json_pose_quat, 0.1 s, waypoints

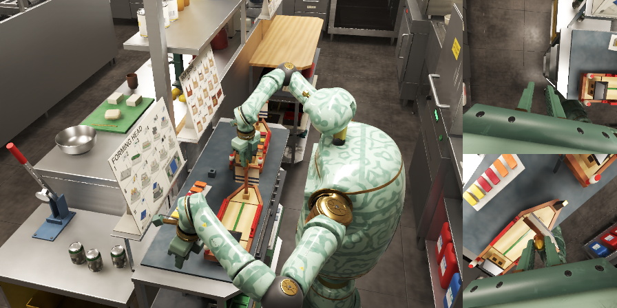R 376 -163 1125, 0 -3 -100, -49 -87 3, 20. L 424 399 1177, 25 -5 -97, -18 -98 0, 24. Base. Camera 69 1137 2081, 22 -79 -57, -97 -26 -2
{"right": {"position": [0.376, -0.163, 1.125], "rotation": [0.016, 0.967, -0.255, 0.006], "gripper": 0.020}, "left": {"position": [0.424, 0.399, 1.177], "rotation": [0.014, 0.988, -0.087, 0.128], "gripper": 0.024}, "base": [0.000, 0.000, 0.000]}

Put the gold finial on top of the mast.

{"right": {"position": [0.376, -0.166, 1.124], "rotation": [0.007, 0.967, -0.256, 0.006], "gripper": 0.000}, "left": {"position": [0.425, 0.398, 1.176], "rotation": [0.015, 0.988, -0.091, 0.127]}}
